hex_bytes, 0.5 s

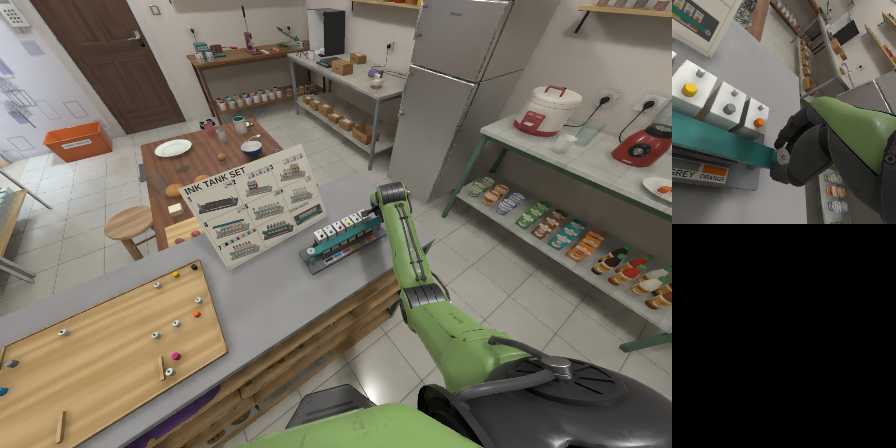R 162 592 566, 26 96 6, -22 0 98, 22, tips 15 28 125, 24 64 126, 6 66 125, -10 40 66. Base. Camera 683, 0 75 66, 100 0 0

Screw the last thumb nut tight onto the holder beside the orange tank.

80280B7FE7FE8087F9F838149097A57E27757D77FB78B7D68008007E5800800800
